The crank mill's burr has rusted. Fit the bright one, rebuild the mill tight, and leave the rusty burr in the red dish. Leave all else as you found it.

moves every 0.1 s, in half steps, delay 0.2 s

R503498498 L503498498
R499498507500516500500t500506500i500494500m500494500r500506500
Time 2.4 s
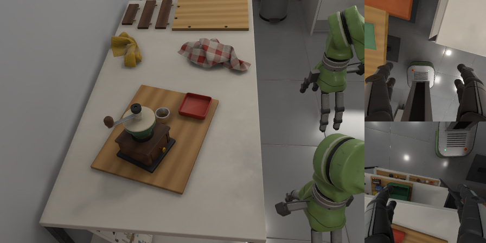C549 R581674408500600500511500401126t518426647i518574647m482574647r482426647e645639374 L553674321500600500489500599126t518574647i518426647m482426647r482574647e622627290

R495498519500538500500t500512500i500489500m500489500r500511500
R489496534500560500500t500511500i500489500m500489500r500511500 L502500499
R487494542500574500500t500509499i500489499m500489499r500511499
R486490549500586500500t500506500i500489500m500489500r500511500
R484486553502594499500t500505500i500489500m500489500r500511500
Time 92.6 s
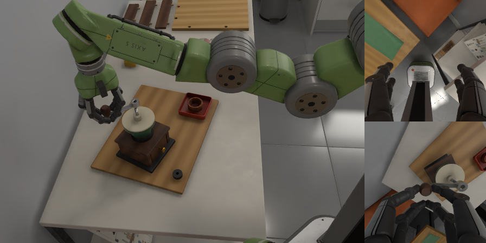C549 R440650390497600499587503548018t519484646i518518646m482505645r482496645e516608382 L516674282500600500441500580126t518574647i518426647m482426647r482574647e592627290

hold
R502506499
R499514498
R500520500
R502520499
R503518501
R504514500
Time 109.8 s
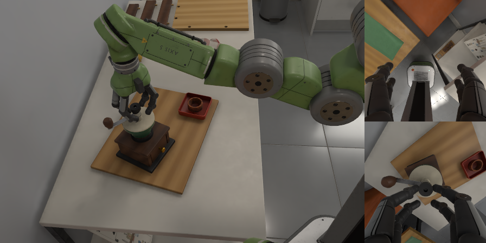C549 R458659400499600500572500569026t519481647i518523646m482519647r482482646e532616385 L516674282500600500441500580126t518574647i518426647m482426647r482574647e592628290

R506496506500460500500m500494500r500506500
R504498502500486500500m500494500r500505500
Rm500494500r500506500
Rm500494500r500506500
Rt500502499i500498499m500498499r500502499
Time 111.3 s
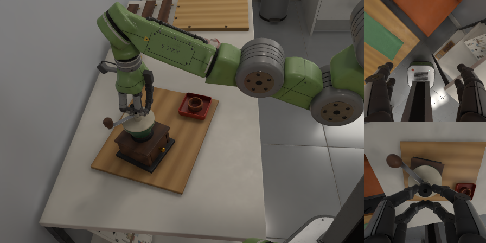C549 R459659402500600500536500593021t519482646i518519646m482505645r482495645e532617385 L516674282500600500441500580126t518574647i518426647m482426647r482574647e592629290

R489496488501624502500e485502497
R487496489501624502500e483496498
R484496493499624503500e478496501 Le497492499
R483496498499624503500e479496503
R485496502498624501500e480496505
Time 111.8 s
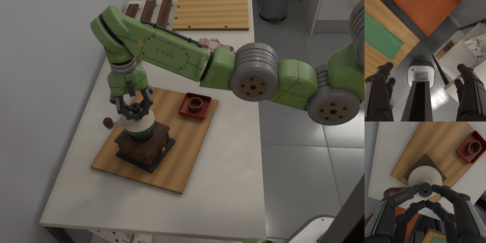C549 R456659399500600501598500521021t519483646i518519646m482505645r482495645e529619385 L516674282500600500441500581126t518574647i518426647m482426647r482574647e592629290

R485496506500624500500e480496505
R486496508501624502500e482496505
R488496511501624502500e485500506 Le497498499
R492496514501624502500e487502510 Le498496501
R495496516501624502500e490502510 Le498496501
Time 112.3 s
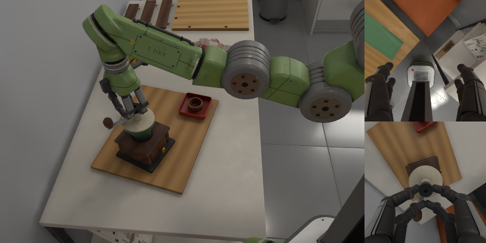C549 R452659401500600500561500421021t519483646i518520646m482505645r482495645e525618386 L517674282500600500441500581126t518574647i518426647m482426647r482574647e592628290

R500496516501624502500e498500508
R504496516499624503500e502498508
R509496516499624503500e504498507
R512496514500624500500e506500506
R515496510500624500500e507500505
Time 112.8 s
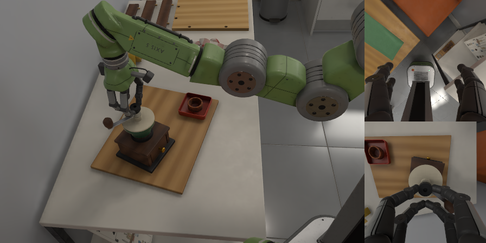C549 R451659405500600500457500410021t519482646i518520646m482505645r482495645e524618388 L516674282500600500441500581126t518574647i518426647m482426647r482574647e592627290

R517496509501626502500e511502503
R519496505501626502500e513502502
R520496503501626502500
R520496498501626502500
R518496495500612500500
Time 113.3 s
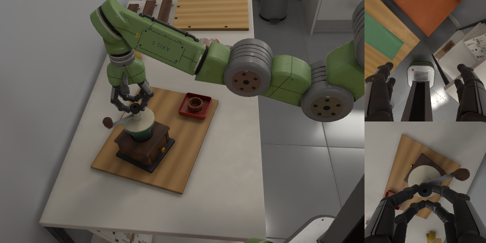C549 R455659407500600500400500499021t519482646i518519645m482505645r482495645e527619389 L516674282500600500441500580126t518574647i518426647m482426647r482574647e592627290

R513496495500590500500
R510496497500566500500t500512496i501485495m500485493r500515493
R508496498501544502500t501500500i500500501m500499500r500501500
R506496499501524502500t500499500i500501500m500501500r500499500
R504498500500510500500t500499500i500501500m500501500r500499500
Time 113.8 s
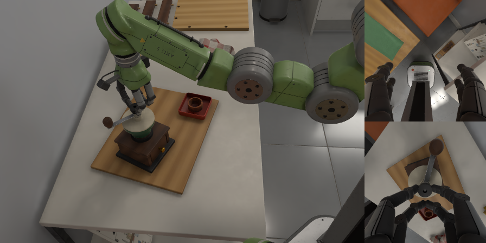C549 R458659406500600500436500577021t519482646i518519646m482505645r482495645e528624388 L516674282500600500441500580126t518574647i518426647m482426647r482574647e592627290

R504498500t500499499i500502499m500501499r500499499
Rt500498499i500502499m500502499r500498499
Rt500493499i500507500m500512500r500488500
Rt499493500m500516501r500484501
R504498500500498500500t499496500i500504501
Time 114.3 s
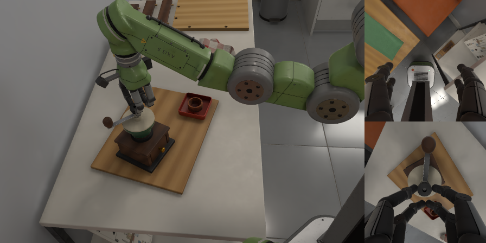C549 R458659406500600500445500584028t519478646i518521646m482508645r482492645e529624388 L516674282500600500441500581126t518574647i518426647m482426647r482574647e592627290

R503498501500486500500t500501501i500500501
R500498504500468500500t500504500i500498500m500504500r500496500
R497496506500438500500m500502500r500498500
R493496508500414500500t500502500
R489498509500396500500i500499500
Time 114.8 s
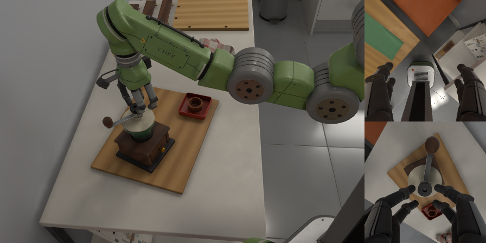C549 R458659406500600500437500577036t519474646i518526647m482523646r482477646e528624388 L516674282500600500441500580126t518574647i518426647m482426647r482574647e592627290

R487498505500386500500
R485498502498380501500
R485496497498380501500
R487498493500380500500
R489496488501380502500
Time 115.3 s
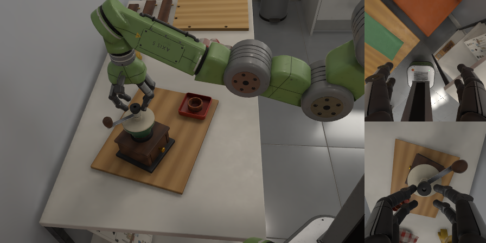C549 R454659408500600500400500496033t519476646i518525646m482524646r482476646e526619389 L516674282500600500441500580126t518574647i518426647m482426647r482574647e592627290

R490498487500380500500
R492496486500380500500e493488492
R497498483500380500500e493500492
R501498481500380500500e498506492
R504496479500380500500e501502490
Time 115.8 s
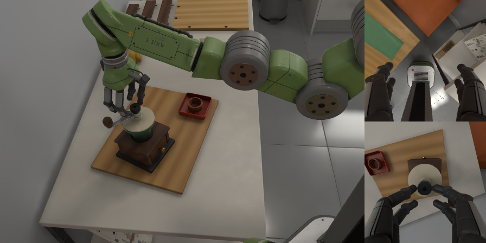C549 R451659405500600500457500410033t519476646i518525646m482524646r482476646e524613388 L516674282500600500441500580126t518574647i518426647m482426647r482574647e592627290

R508496482500380500500e504500491
R512498484500380500500e507504492
R515498487500380500500e509508492
R518498487500380500500e510506494
R520498491500380500500t500503500i500497500m500497500r500503500e511504496
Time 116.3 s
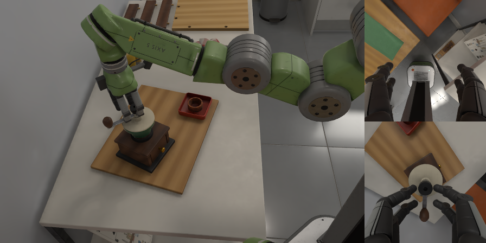C549 R451659400500600501559501419033t519476646i518525646m482524646r482476646e525614386 L516674282500600500441500580126t518574647i518426647m482426647r482574647e592627290

R522498494499380498500t500505500i500496500m500496500r500504500e511504496
R522498499499380498500i500496500m500496500e511506499
R521498504500380500500t500505500i500496500m500496500r500504500e510504501
R520500507500380500500t499500500i500501500m500496500r500504500e511502503
R518498511500380500500i500501500m500496500r500504500e509502504
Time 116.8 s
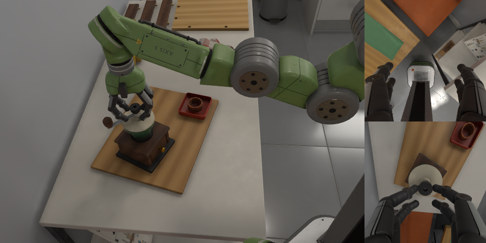C549 R455659399500600500599500513027t519480647i518522646m482521646r482479646e529615385 L516674282500600500441500580126t518574647i518426647m482426647r482574647e592627290

R516498512500384500500t500499500m500496500r500504500e505504504
R511498512500404500500m500496500r500504500
R508498509500432500500m500496500r500504500
R505496504500464500500m500496500r500504500
Rm500496500r500504500
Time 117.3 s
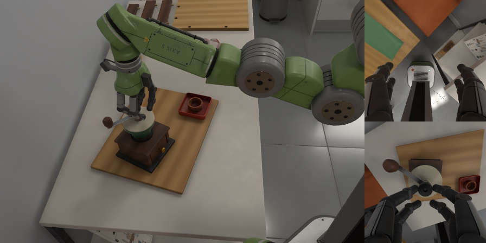C549 R459659401500600500541500591027t518479647i518523647m482516646r482484646e532616385 L516674282500600500441500580126t518574647i518426647m482426647r482574647e592627290

R504496500500498500500m500496500r500504500
Rm500496500r500504500
Rm500495500r500504500
Rm500495500r500504500
Rm500495500r500504500
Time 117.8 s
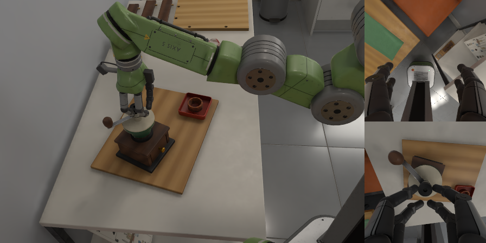C549 R459659402500600500526500597028t518479647i518523647m482510646r482490646e533615386 L516674282500600500441500580126t518574647i518426647m482426647r482574647e592627290

Rt500502500i500498500m500499500r500501500
Rt500511496i500486495m500488493r500513493
Rt500519492i500474489m500477486r500524486
Rt500523489i500469485m500471481r500529481
R503498498501516502500
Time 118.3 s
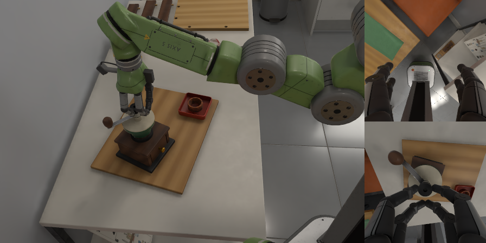C549 R459659402500600500526500597023t519481647i518520646m482505646r482494646e533615386 L516674282500600500441500580126t518574647i518426647m482426647r482574647e592627290

R502496495501540502500t500522490
R500496488500572500500
R495496487500602500500t500521491i500471487m500473483r500527484
R490496487500620500500t500516494i500478492m500480489r500520489
R489496488501624502500t500518492i500475489m500477486r500523486e478508498
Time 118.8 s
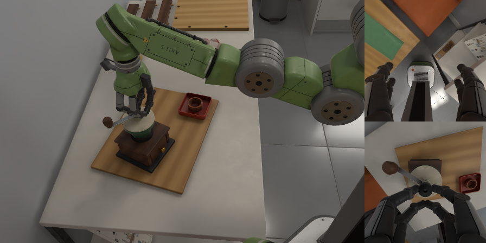C549 R458659401500600500559500581021t519482646i518519645m482505645r482495645e532616385 L516674282500600500441500581126t518574647i518426647m482426647r482574647e592627290

R486496492501624502500t500520491i500472487m500474484r500526484e481498499
R485498494501624502500t500521490i500469485m500472482r500528482e480496502
R484498500501624502500e479496503
R486496503499624503500e481494504
R486496508499624503500e481502506 Le496498500
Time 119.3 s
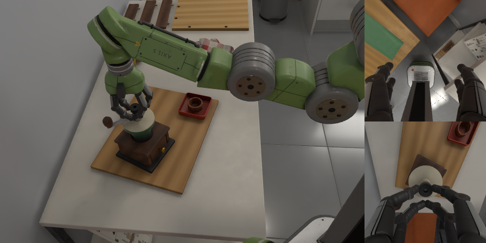C549 R454659399500600501599500483021t519482646i518520646m482505645r482495645e528618385 L516674282500600500441500581126t518574647i518426647m482426647r482574647e592627290

R487496510498624501500e480504509 Le497496499
R491496512500624500500e484500509
R494496515501624502500
R498496517501624502500e493502508
R501496518501624502500e496496509
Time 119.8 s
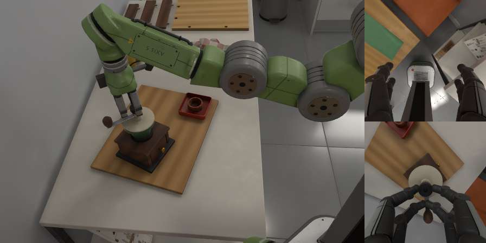C549 R451659402500600500528500404021t519482646i518520646m482505645r482495645e524618387 L517674282500600500441500581126t518574647i518426647m482426647r482574647e592627290

R504496516501624502500e500496509
R509496516501624502500e504502507
R513496515500626500500e507502508
R516496512500626500500e509500504
R518496508501626502500
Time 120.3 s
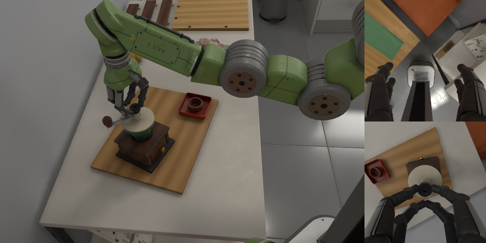C549 R452659406500600500427500432021t519481646i518518646m482505645r482495645e524619388 L517674282500600500441500580126t518574647i518426647m482426647r482574647e592626290

R521496504501624502500
R522496502501624502500i501472486
R520498498500624500500
R518498495500610500500
R515496494500588500500t500521492i501474488m500474485r500525485
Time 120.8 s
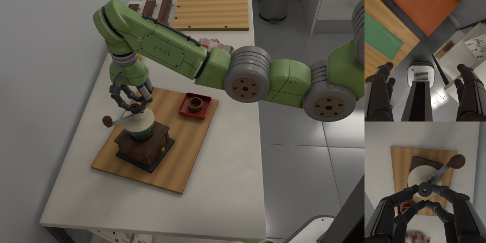C549 R456659407500600501407499536021t519481646i518518646m482505645r482495645e527623389 L516674282500600500441500580126t518574647i518426647m482426647r482574647e592626290

R511496496500560500500t500509497i500488496m500488494r500512494
R508496498500538500500t500499500i500499500m500500501r500500501
R506496499500520500500i500501500m500501500r500499500
Rt500499500i500502500m500501500r500499500e506486499
R504498500t500499500i500502500m500502499r500499499
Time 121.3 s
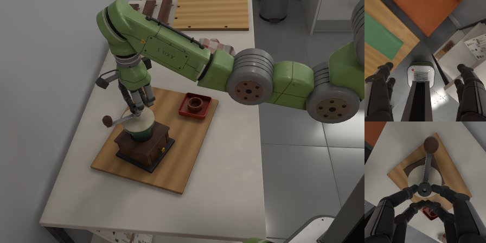C549 R458659405500600500444500583024t519479647i518519646m482506646r482493646e528624388 L516674282500600500441500581126t518574647i518426647m482426647r482574647e592626290

Rt500497499i500503499m500503499r500497499e505488497
Rt500493499i500507500m500512500r500488500
Rt500493500i500506500m500516501r500485501e503492498
Rt500497501i500503501r500487501
Rt500502501i500499501r500492501
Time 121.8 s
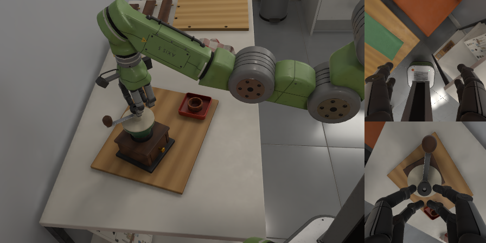C549 R458659406500600500445500584035t519474646i518524646m482513645r482487645e529623388 L516674282500600500441500581126t518574647i518426647m482426647r482574647e592626290

Rt500504500m500504500
R503498501500492500500
R501498502500478500500m500501500
R498498505500450500500
R495496507500422500500
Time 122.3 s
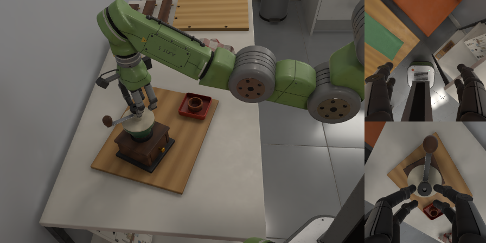C549 R458659406500600500442500581034t519475646i518525647m482524646r482476647e529623388 L516674282500600500441500581126t518574647i518426647m482426647r482574647e592626290

R491496508498400501500
R488496507498388501500
R486498503500382500500
R486498499501380502500
R485498494501378502500
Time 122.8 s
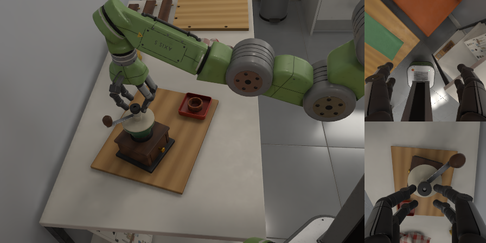C549 R455659408500600500400500504034t519475646i518525647m482524646r482476647e527617389 L516674282500600500441500580126t518574647i518426647m482426647r482574647e592626290

R486498492500378500500
R489496488500378500500e486488496
R491496484500378500500e490502494
R496498484500378500500e493504492
R499496482500378500500e495502491
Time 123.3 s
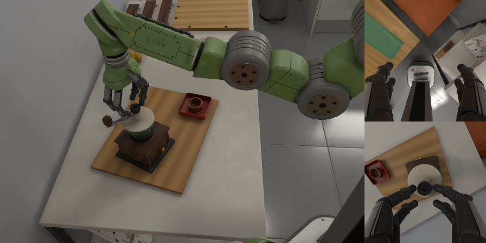C549 R451659406500600500441500419034t519475646i518525647m482524646r482476647e525613388 L516674282500600500441500580126t518574647i518426647m482426647r482574647e592626290

R504496479500378500500e500502491
R507498480500378500500e503504489
R511498482500378500500e505502493
R514498485500378500500e508504493
R518498487500378500500e510504494
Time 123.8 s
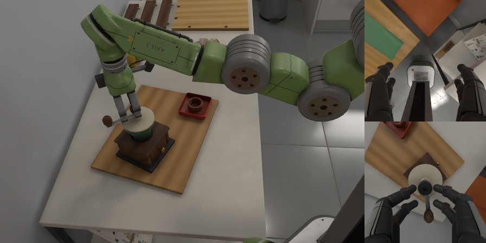C549 R451659401500600500545500411034t519475646i518525647m482524646r482476647e525614386 L516674282500600500441500580126t518574647i518426647m482426647r482574647e592626290

R520500491500378500500i500498500m500499500r500501500e510508494
R522498494500378500500t500504500i500495500m500496500r500505500e510506497
R522498499500378500500i500495500e511506499
R522496502502378499500t500504500i500495500m500496500r500505500e512502500
R522498506502378499500t500504500i500499499m500496500r500505500e510502501
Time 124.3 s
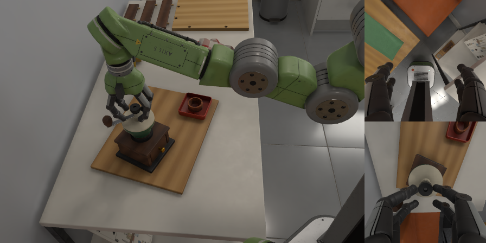C549 R455659399499600500600501499030t519477646i518522647m482523646r482478647e529615385 L516674282500600500441500581126t518574647i518426647m482426647r482574647e592626290

R519498510500378500500t500504500m500496500r500505500e507502505
R515498514499378498500t499500500i500500499m500496500r500505500e504502507
R512498514499394498500m500496500r500505500e503498505
R509498511500418500500t500499500m500496500r500505500e502494503 Le496508500
R506498506500450500500m500496500r500505500e499494503
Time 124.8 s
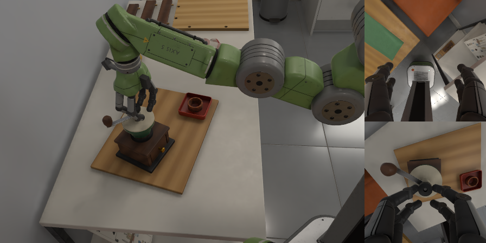C549 R459659401500600500547500588027t518480647i518522646m482517646r482485647e532616385 L516674282500600500441500581126t518574647i518426647m482426647r482574647e592626290

Rm500495500r500505500e497496502
Rm500495500r500505500
Rm500495500r500505500
Rm500495500r500504500
R504498500m500495500
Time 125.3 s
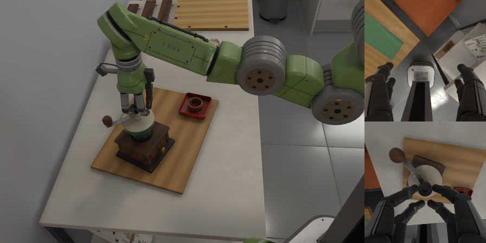C549 R459659402500600500519500598027t519479647i518522646m482511646r482492647e532615386 L516674282500600500441500580126t518574647i518426647m482426647r482574647e592627290

Rm500495500
Rt500508498i500490498m500491496r500511495
Rt500517494i500478492m500479488r500523487
R502498496501516502500t500526488i500465482m500467477r500536475
R502498495501540502500t500532482i500457473m500459467r500542465
R499496489500570500500
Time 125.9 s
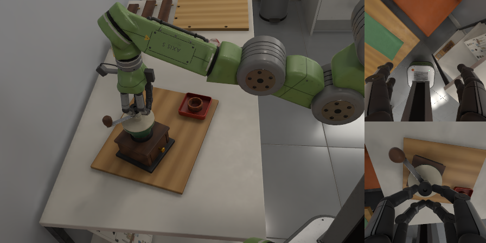C549 R459659402500600500519500598023t519481647i518520646m482506646r482495647e533615386 L516674282500600500441500580126t518574647i518426647m482426647r482574647e592627290

R495496487500596500500t500532482i500457473r500542465
R492496486500610500500r500542466e483514498
R490496490501614502500t500531483i500456473e485506497
R489496493501616502500e485498497
R485496494501616502500e484494500
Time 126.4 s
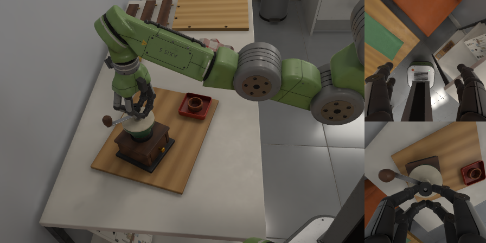C549 R458660400500600500576500565020t519483646i518519646m482506646r482497646e530619385 L516674282500600500441500581126t518574647i518426647m482426647r482574647e592627290

R486496499501616502500e482496501
R487496501499616503500e480502505 Le496498500
R487496505499616503500e480502505 Le497496499
R489496509500616500500
R492496509500608500500e485500506
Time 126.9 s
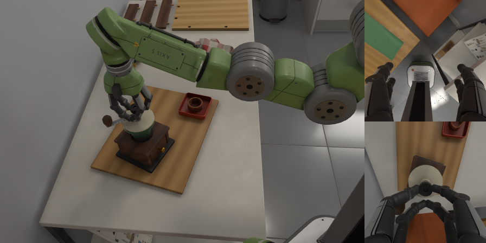C549 R453660399500600500595500468020t519483646i518519646m482506646r482497646e527618385 L516674282500600500441500581126t518574647i518426647m482426647r482574647e592627290

R494496510501600502500e490494506
R497496511501582502500e493496504
R499496507501562502500
R500496504500538500500
R501496502500516500500
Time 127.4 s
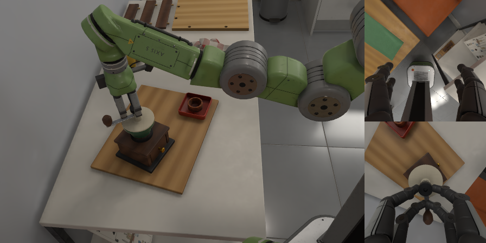C549 R450660402500600500527500404020t519483646i518519646m482506646r482497646e523619387 L516674282500600500441500580126t518574647i518426647m482426647r482574647e592627290

R502496499
hold
R502496499500500500500
R503496501500516500500
R502496503501538502500e497496502
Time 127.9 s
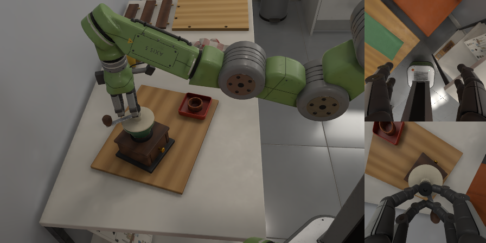C549 R450660402500600500515500401020t519483646i518519646m482506646r482497646e523619387 L516674282500600500441500580126t518574647i518426647m482426647r482574647e592627290

R502496508501566502500
R505496513500588500500e495502507
R508496514500600500500e498500508
R510496513500604500500e503494505
R513496511501604502500e506496503 Le497500499
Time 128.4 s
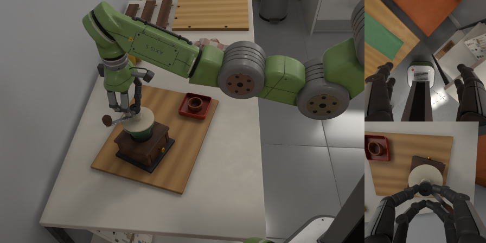C549 R451660405500600500464500407020t519483646i518519646m482506646r482497646e523619388 L516674282500600500441500580126t518574647i518426647m482426647r482574647e592627290

R515496510501604502500e508498502 Le497504499
R516496507500602500500e508498502 Le497506499
R515496506500596500500e508498502 L502498499e497504499
R514496504500582500500 Le497500499
R512496500500564500500
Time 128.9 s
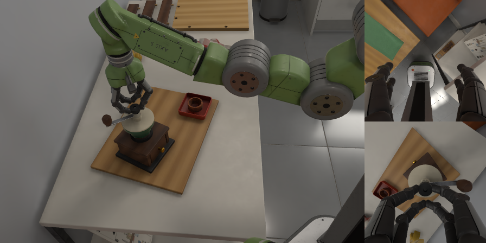C549 R454660407500600500404500472020t519482646i518519646m482506646r482497646e525619389 L516674282500600500441500581126t518574647i518426647m482426647r482574647e592627290

R507496501500540500500
hold
hold
R505496502500518500500
R507496501501532502500
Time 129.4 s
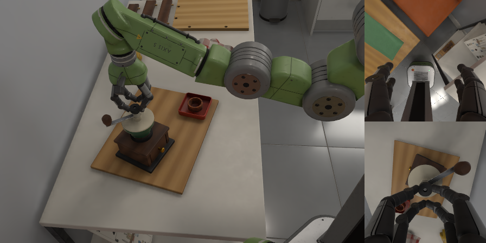C549 R455660407500600500400500510020t518482646i518519646m482506646r482497646e527621389 L516674282500600500441500580126t518574647i518426647m482426647r482574647e592627290

R507496501501526502500
R505496502500512500500
R504496502500514500500
R505496502500520500500
R505496502500516500500
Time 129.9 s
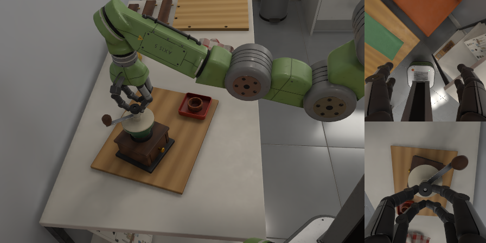C549 R456660407500600500403500525021t518482646i518519646m482506646r482497646e527622389 L516674282500600500441500580126t518574647i518426647m482426647r482574647e592627290

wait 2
Rt501525488i500465481m500467477r500534476
Rt500509497i500487496m500487494r500513494
Rt500499500i500500501m500501500r500499500
Rt500499500i500501500
Rt500499500i500502500m500501500r500499500
Rt500499499i500502499m500501499r500499499
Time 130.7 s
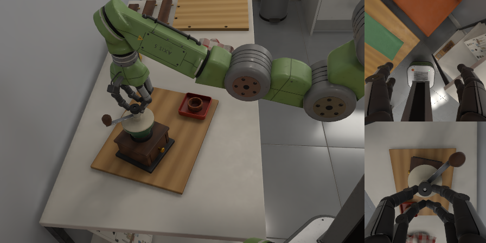C549 R456660407500600500406500533023t517480647i518519646m482507646r482495647e527622389 L516674282500600500441500580126t518574647i518426647m482426647r482574647e592627290

Rt500496500i500506500m500506500r500494500
R503498498t501492500i500508500m500514500r500486500
Rt501493500i500506500m500515500r500483500
Rt501498500i500502500m500511500
R504494500t500502500i500498500
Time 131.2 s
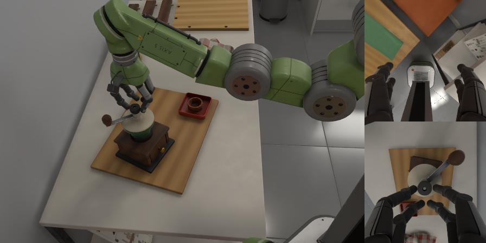C549 R456659407500600500406500534034t518475647i518525646m482513646r482489646e527622389 L516674282500600500441500581126t518574647i518426647m482426647r482574647e592627290

R504476500t500504500i500497500
R505456502
R508444514
R512446530t500497500i500503500m500505500r500496500
R519462563t500491500i500509500m500510500r500490500
